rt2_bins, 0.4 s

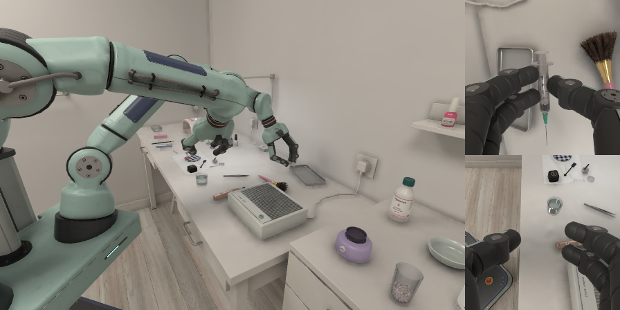R 389 358 1003, -45 54 -71, 77 64 0, 51, tips 0 -38 176, 15 36 178, -15 36 178. L 643 677 860, 49 2 -87, -73 -54 -42, 7, tips 0 16 176, 15 -13 178, -15 -13 178. Camera 673 -307 1273, -26 89 -38, 96 28 0

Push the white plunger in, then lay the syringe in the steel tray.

0 128 128 128 128 128 128 171 128 128 128 128 128 128 128 128 128 173 154 113 146 140 124 255 128 128 128 128 128 128 128 128 128
